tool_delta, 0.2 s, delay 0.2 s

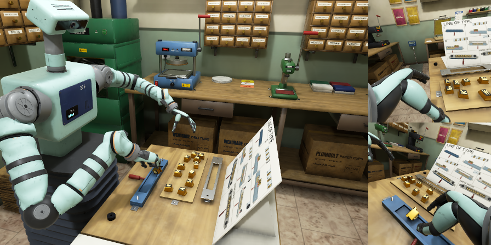R -120 559 842, 4 89 45, 100 -1 -7, 22, tips 13 15 105, 12 64 106, 5 36 62. L 5 525 1097, 3 79 -61, -100 0 -6, 81, tips 13 10 103, 18 -89 104, 3 -90 105. Base. Camera 631, 1 40 92, 100 -1 0

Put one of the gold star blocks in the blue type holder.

R515500505515461447499t500500500i500500500m500500500 L500500500t500500500i500500500m500500500 B500500500
